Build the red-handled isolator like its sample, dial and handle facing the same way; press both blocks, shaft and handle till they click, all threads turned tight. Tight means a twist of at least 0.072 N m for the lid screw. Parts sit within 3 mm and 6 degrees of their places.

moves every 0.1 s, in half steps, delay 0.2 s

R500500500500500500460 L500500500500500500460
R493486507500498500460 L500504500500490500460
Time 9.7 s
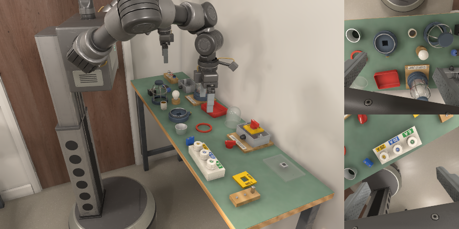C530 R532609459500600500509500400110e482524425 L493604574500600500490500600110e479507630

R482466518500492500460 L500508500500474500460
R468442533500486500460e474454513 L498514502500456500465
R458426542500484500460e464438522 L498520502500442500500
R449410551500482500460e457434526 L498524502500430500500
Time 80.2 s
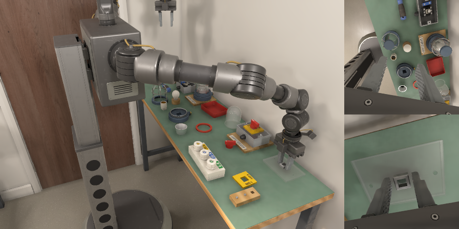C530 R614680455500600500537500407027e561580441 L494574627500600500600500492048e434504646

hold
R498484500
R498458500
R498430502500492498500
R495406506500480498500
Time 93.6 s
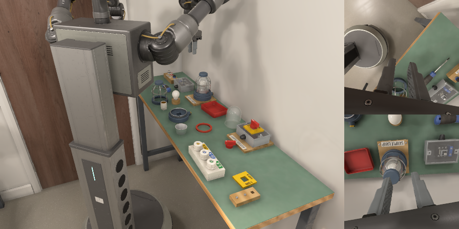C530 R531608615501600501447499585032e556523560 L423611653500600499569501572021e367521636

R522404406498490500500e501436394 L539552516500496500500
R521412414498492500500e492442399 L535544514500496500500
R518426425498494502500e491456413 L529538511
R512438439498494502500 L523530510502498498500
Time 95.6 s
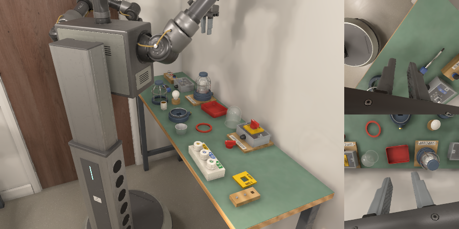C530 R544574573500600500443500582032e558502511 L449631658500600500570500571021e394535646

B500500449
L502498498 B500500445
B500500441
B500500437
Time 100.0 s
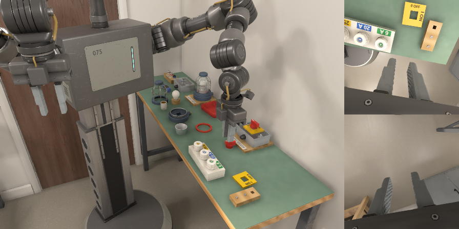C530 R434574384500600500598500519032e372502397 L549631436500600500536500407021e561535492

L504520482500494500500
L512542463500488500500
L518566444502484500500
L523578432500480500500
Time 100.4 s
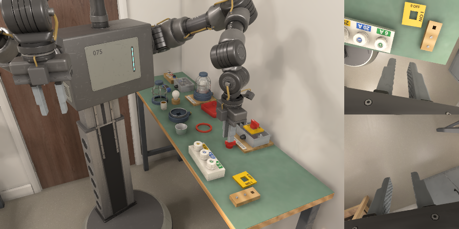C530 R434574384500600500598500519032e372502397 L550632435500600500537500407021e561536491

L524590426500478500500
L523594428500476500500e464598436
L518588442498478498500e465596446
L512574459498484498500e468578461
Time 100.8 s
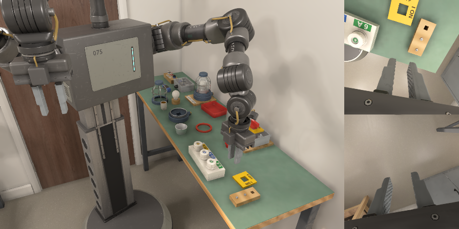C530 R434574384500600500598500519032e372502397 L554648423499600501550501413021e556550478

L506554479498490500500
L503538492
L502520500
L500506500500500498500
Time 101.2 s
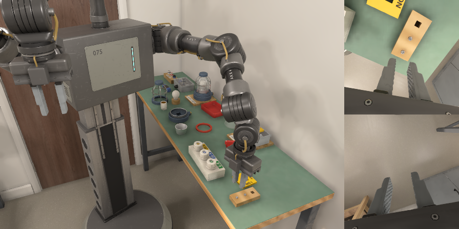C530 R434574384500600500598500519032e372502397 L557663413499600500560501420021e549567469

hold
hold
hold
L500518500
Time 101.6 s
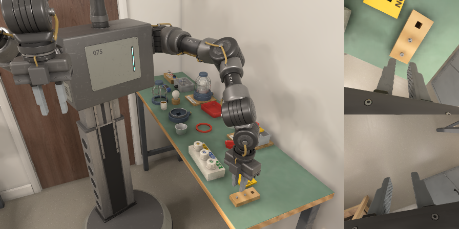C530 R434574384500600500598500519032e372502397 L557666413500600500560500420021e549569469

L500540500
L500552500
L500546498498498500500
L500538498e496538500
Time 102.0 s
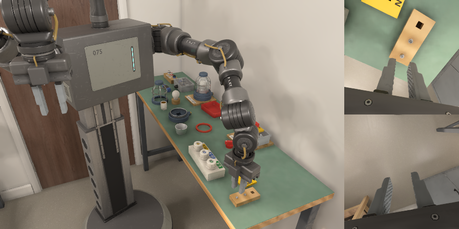C530 R434574384500600500598500519032e372502397 L557670413500600500560500420021e548572468

L500528500e498536502
L500516502
hold
hold
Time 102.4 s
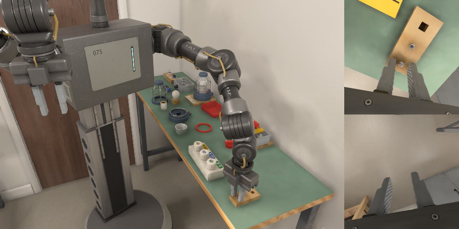C530 R434574384500600500598500519032e372502397 L557678413500600500561500421021e547579467

hold
L500502500500500500479
hold
hold
hold
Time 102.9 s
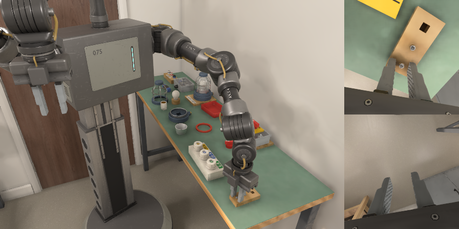C530 R434574384500600500598500519032e372502397 L557678413500600500561500421021e547580468

hold
hold
L500488500
L500464500
L502438504500494500500
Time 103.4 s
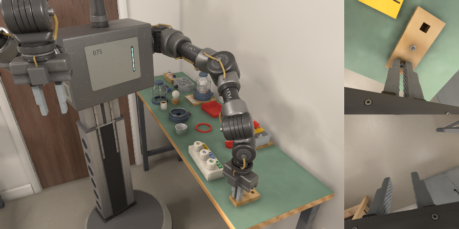C530 R434574384500600500598500519032e372502397 L557678413500600500561500421008e547580468

L499426514502484500500
L492426535502468502500
L489426563500452502500
L487430587500442500500e576446582
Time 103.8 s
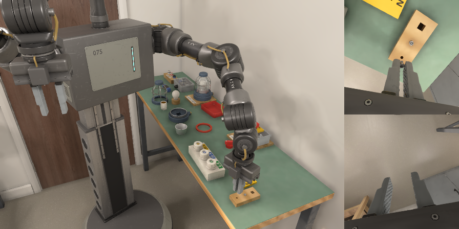C530 R434574384500600500598500519032e372502397 L557668414500600500565500424008e550573470

L484434601502438500500e566442583
L481440603502438502500e552438580
L483448591502444502500e541444573
L484460573502454502500e528462557
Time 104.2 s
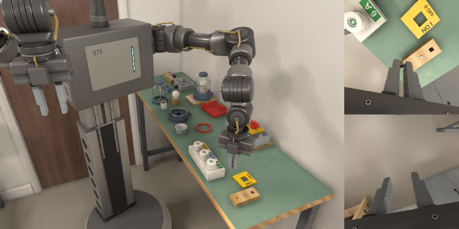C530 R434574384500600500598500519032e372502397 L554654429501600499588499453008e564562485

L488470555502466502500e522478544
L494484536502478502500e513490527
L498494518
hold
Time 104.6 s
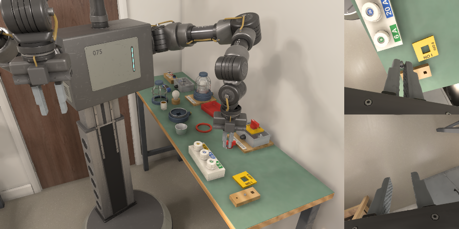C530 R434574384500600500598500519032e372502397 L551645445500600499599500485008e571553498

hold
hold
hold
hold
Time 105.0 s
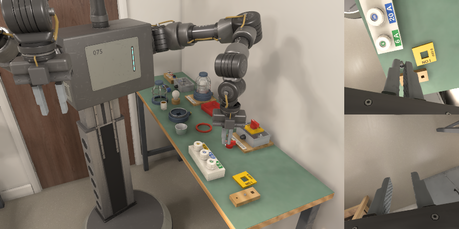C530 R434574384500600500598500519032e372502397 L550644447499600500599501489008e572553500

B500500504
B500500513
B500500524
L502500502 B500500534
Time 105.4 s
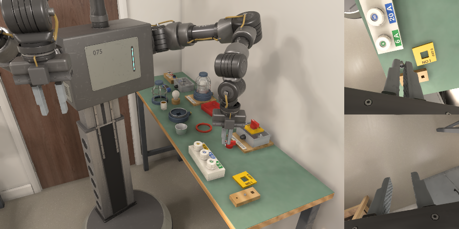C530 R434574384500600500598500519032e372502397 L551644447500600500599500489008e572553500

R506498503 L504500504 B500500543
B500500550
B500500558
B500500564
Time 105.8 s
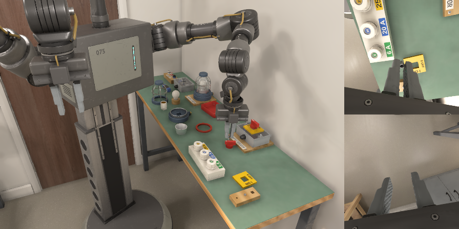C530 R446574385500600500596500528032e383502392 L556644459500600500600500498008e573553513

L500498502 B500500571
R502500502 B500500576
B500500580
B500500582
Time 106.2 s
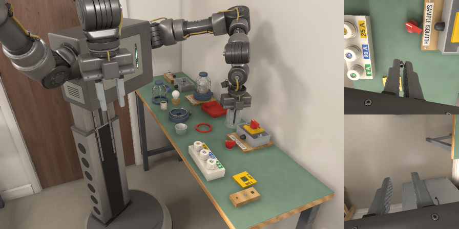C530 R470574391500600500589500545032e407502386 L564644484500600500599500517008e570552540

L500500502 B500500584
B500500584
B500500582
B500500580
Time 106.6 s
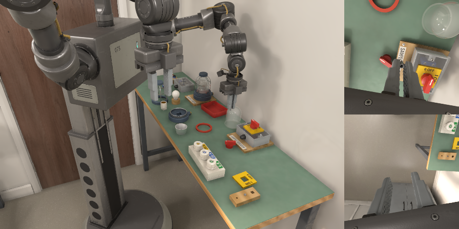C530 R499574405500600500576500565032e438502385 L568644518499600500592501540008e560552574

B500500577
B500500573
B500500568
B500500561
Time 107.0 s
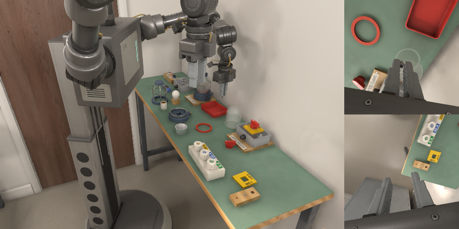C530 R522574425500600500559500581032e468502391 L563644551500600500580501560008e542552604

R498500498 L500500498 B500500553
B500500545
R498500496 B500500536
B500500527
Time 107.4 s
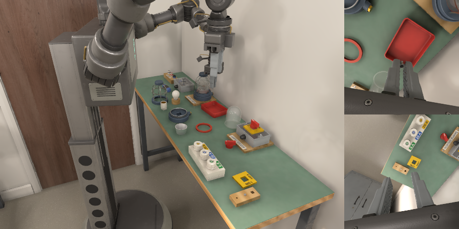C530 R537574444500600500543500590032e490502401 L554644575500600499567501574008e524552623

R498500498 L500498498 B500500518
R498500498 L500498496
hold
hold
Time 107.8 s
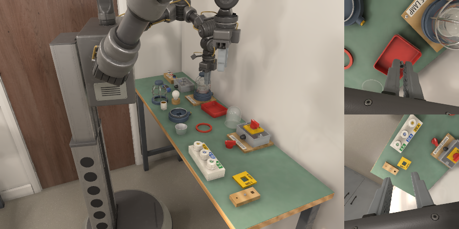C530 R543574453500600500535500594032e500502406 L549644585500600499561501579008e515553631

hold
hold
hold
L493478507500490500500e491476505
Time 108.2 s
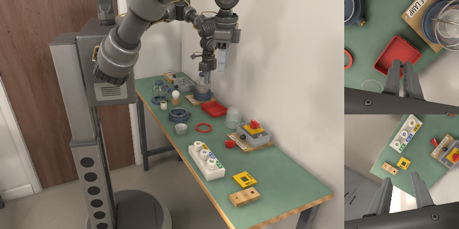C530 R543574453500600500535500594032e500502406 L549644585500600500561500579008e515552631

L482458516500480500500e478452514
L464448535500472500500
L444456553500466500500
L430466577500458500500e431464569
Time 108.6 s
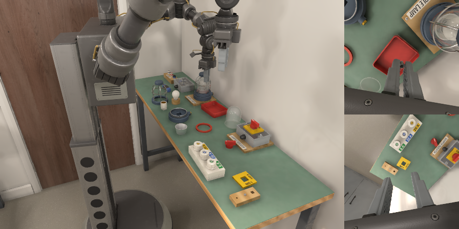C530 R543574453500600500535500594032e500502406 L548640587500600500555500583008e513548632

L422478595500454500500e415468580
L423488603500452502500e407490587
L426496609500450502500e400512588
L436502616502450502500
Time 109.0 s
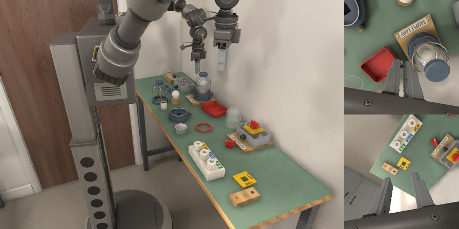C530 R543574453500600500535500594032e500502406 L534632601501600500530500595008e499541646

L446508617502452500500
L455514624502450500500
L465518627500450500500
L475526626500450500500e422536538
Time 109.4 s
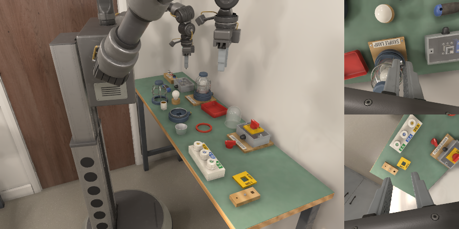C530 R543574453500600500535500594032e500502406 L521632623500600500496500600008e478545662

L483536625502450500500
L494548618502452500500
L501560613502452500500
L505574593502454500500
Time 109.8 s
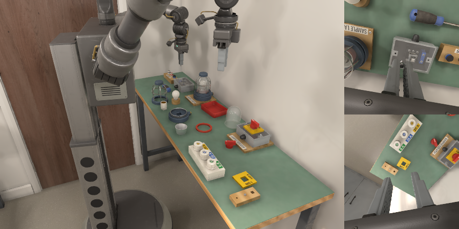C530 R542574453500600500535500594032e500502406 L514638649500600499461501592008e461553671

L507582571502458500500
L507580545502466498500
L506568523502474498500e510538501
L505552509502484498500e510534499
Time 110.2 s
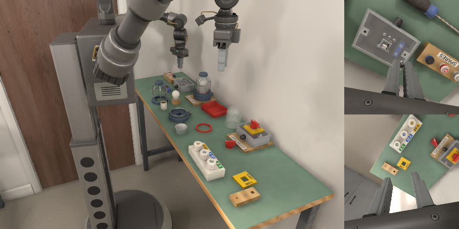C530 R543574453500600500535500594032e500502406 L514652669499600499433500574008e458561673

L502536502500492500500e508526499
L502516498e504508500
Le502504498
hold
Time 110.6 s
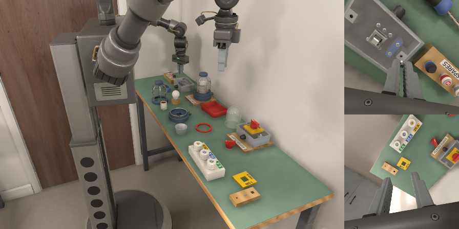C530 R543574453500600500535500594032e500502406 L515664672500600500424500565008e460568673

hold
hold
hold
L500502500
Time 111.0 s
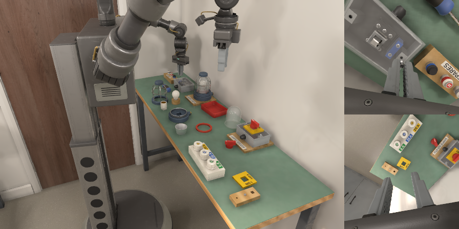C530 R543574453500600500535500594032e499502406 L515664672500600500424500565008e460568673

L500504500
L500506500
L500508500502500500500
L500508498
L502510498
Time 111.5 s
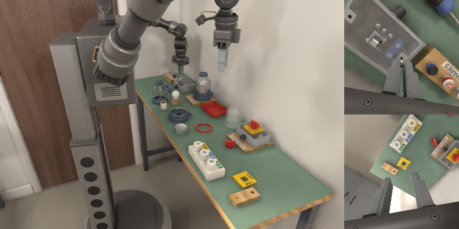C530 R543574453500600500535500594032e499502406 L515665672500600500424500565008e461568673

L502510500
L500510500
L498510500
L498512500
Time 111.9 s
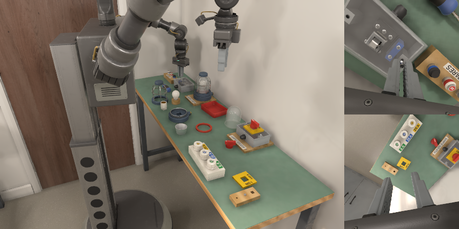C530 R543574453500600500535500594032e500502406 L515667672500600500424499565008e462569673

Re500498500 L500512500e498512500
L502510500
L500510500
L500512500
